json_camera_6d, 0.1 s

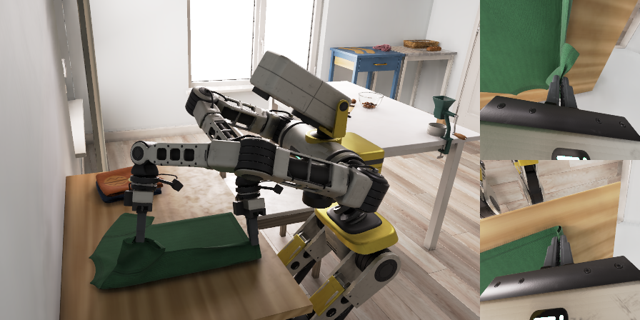R 38 222 1123, 11 99 4, 33 0 -94, 4. L -249 191 1017, -8 100 3, 21 5 -98, 5. Base. Camera 710, 3 -91 -41
{"right": {"position": [0.038, 0.222, 1.123], "rotation": [0.938, -0.115, 0.327, 0.329, -0.001, -0.944], "gripper": 0.004}, "left": {"position": [-0.249, 0.191, 1.017], "rotation": [0.974, 0.073, 0.214, 0.210, 0.051, -0.976], "gripper": 0.005}, "base": [0.000, 0.000, 0.000]}

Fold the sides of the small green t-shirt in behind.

{"right": {"position": [0.035, 0.220, 1.132], "rotation": [0.938, -0.115, 0.327, 0.319, -0.079, -0.944], "gripper": 0.000}, "left": {"position": [-0.257, 0.189, 1.040], "rotation": [0.984, 0.139, 0.111, 0.113, -0.012, -0.993], "gripper": 0.007}, "base": [0.000, 0.000, 0.000]}
